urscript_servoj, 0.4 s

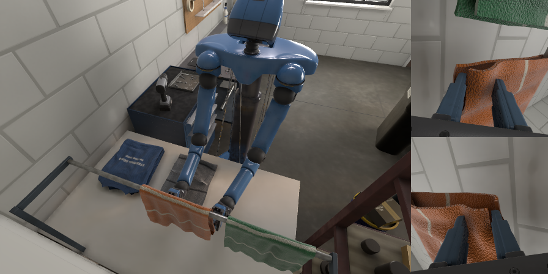R joints -6 35 57 3 32 -95, 820 -146 1085, 83 6 56, 56 0 -83, 34. L joints -13 38 51 5 37 -102, 812 52 1083, 80 -14 58, -59 0 81, 37. Torso joints 597. Base. Camera 1060 155 1902, -63 -26 -74, -36 93 -2
servoj([-0.1014, 0.6146, 0.9935, 0.0516, 0.5567, -1.6665]) # right
rq_move(163) # right
servoj([-0.2351, 0.6631, 0.8870, 0.0838, 0.6449, -1.7793]) # left
rq_move(155) # left
set_torso([0.597])
set_base([0.000, 0.000, 0.0000])

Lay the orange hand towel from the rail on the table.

servoj([-0.1025, 0.6393, 0.9404, 0.0641, 0.5853, -1.6812]) # right
rq_move(217) # right
servoj([-0.2330, 0.6868, 0.8336, 0.0776, 0.6750, -1.7718]) # left
rq_move(209) # left
set_base([0.000, 0.000, -0.0002])
